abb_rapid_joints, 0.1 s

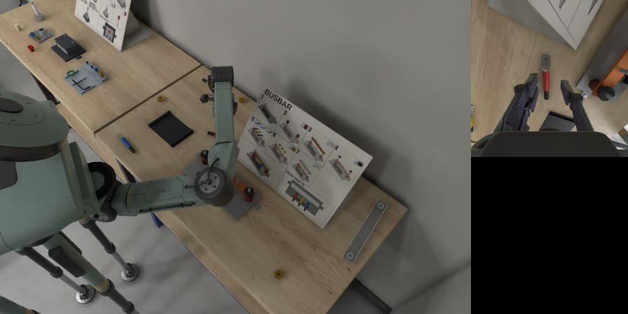R joints 34 105 -75 98 -72 102 -66, 694 144 79, -1 0 -100, -72 -69 1, 42. Torso joints 578. Base. Camera 368 -636 1086, 25 52 -82, 90 -43 0
MoveAbsJ [34.3,105.5,-75.5,97.8,-72.0,102.1,-66.2], vmax, fine, tool0;
g_MoveTo 41.6;
Set_torso [578.2];
Set_base [0.0,0.0,0.0];

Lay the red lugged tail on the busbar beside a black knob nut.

MoveAbsJ [33.6,103.4,-77.5,99.0,-74.4,99.8,-66.8], vmax, fine, tool0;
Set_base [0.2,-0.1,0.0];
